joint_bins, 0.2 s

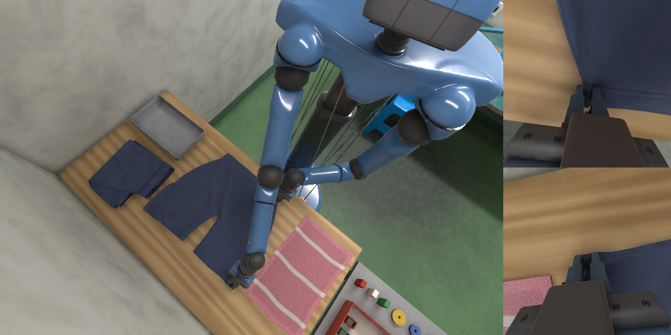R joints -16 44 31 -23 -47 42, 754 -91 20, 54 -15 -83, -26 -97 0, 15. L joints -53 -4 109 -6 -97 37, 314 -57 17, 17 -5 -98, -26 -97 1, 14. Torso joints 692. Base. Camera 678 -135 1178, -36 -9 -93, -42 90 8

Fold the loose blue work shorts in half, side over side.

129 123 137 130 125 124 31 126 129 126 127 128 130 28 128 128 128 128
